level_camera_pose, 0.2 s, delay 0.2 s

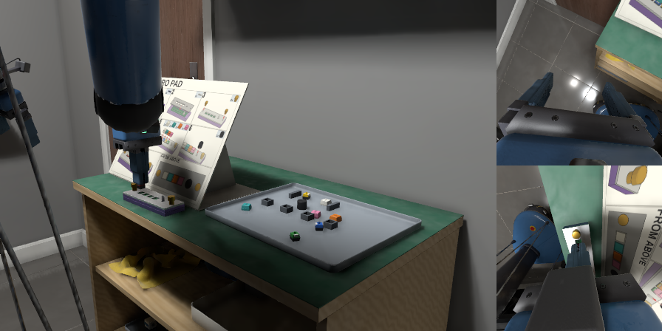R -246 273 935, 1 100 0, 69 0 73, 3. L -544 181 994, 0 88 47, 87 24 -43, 94. Camera 329, 0 25 97, 100 0 0
R439568484501600500569500573003 L364545499500588547587524457094

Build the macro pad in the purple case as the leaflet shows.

R439573484500600500569500573000
